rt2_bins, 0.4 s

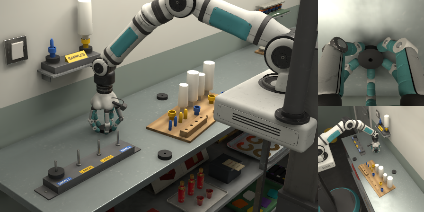R 682 148 16, 0 0 -100, 81 59 0, 47, tips 0 -32 146, 31 -10 146, 18 24 147, -18 26 146, -30 -10 147. Base. Camera -490 1265 865, 57 -70 -42, -76 -64 4

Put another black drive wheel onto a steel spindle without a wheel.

0 128 128 128 128 128 128 209 128 134 126 119 131 124 123 122 124 133 121 124 135 130 124 128 128 128
